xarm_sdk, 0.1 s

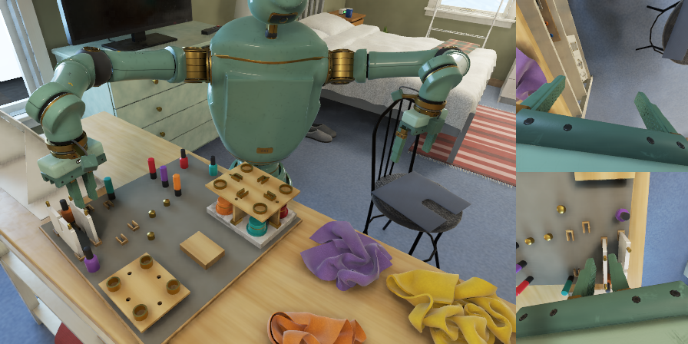R 601 -449 150, 0 0 -100, 82 -58 0, 22. L 477 344 174, 0 0 -100, -38 92 0, 110. Camera 1190 -161 634, -81 11 -58, 10 99 5
right.set_servo_cartesian([601.5, -448.7, 150.2, -179.8, 0.2, 54.8])
right.set_gripper_position(167)
left.set_servo_cartesian([477.2, 344.1, 174.0, 180.0, -0.1, -157.4])
left.set_gripper_position(850)

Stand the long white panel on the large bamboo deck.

right.set_servo_cartesian([611.9, -488.0, 143.0, -180.4, 0.3, 46.7])
left.set_servo_cartesian([477.2, 344.2, 173.9, 180.0, -0.1, -157.3])
